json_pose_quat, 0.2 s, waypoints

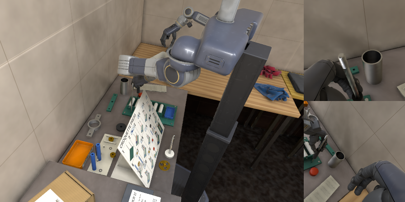R 422 -401 1157, 0 0 -100, 71 70 0, 27, tips 15 26 124, 24 68 126, 6 68 125, -10 40 66, -22 39 60. L 474 -149 938, 20 -36 -91, -88 -47 -1, 11, tips 15 -33 124, 24 -60 125, 5 -59 125, -10 -43 56, -22 -42 51. Base. Camera -123 825 1744, 34 -69 -63, -85 -52 10
{"right": {"position": [0.422, -0.401, 1.157], "rotation": [0.002, -0.385, -0.923, -0.002], "gripper": 0.027, "thumb": [0.015, 0.026, 0.124], "index": [0.024, 0.068, 0.126], "middle": [0.006, 0.068, 0.125], "ring": [-0.010, 0.040, 0.066], "little": [-0.022, 0.039, 0.060]}, "left": {"position": [0.474, -0.149, 0.938], "rotation": [0.105, 0.839, -0.502, 0.181], "gripper": 0.011, "thumb": [0.015, -0.033, 0.124], "index": [0.024, -0.060, 0.125], "middle": [0.005, -0.059, 0.125], "ring": [-0.010, -0.043, 0.056], "little": [-0.022, -0.042, 0.051]}, "base": [0.000, 0.000, 0.000]}

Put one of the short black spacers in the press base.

{"right": {"thumb": [0.015, 0.025, 0.124], "little": [-0.021, 0.039, 0.060]}, "left": {"position": [0.474, -0.150, 0.909], "rotation": [0.107, 0.839, -0.502, 0.183], "gripper": 0.000, "thumb": [0.017, -0.048, 0.119], "index": [0.023, -0.052, 0.123], "middle": [0.006, -0.051, 0.122], "ring": [-0.011, -0.042, 0.056], "little": [-0.021, -0.042, 0.051]}}
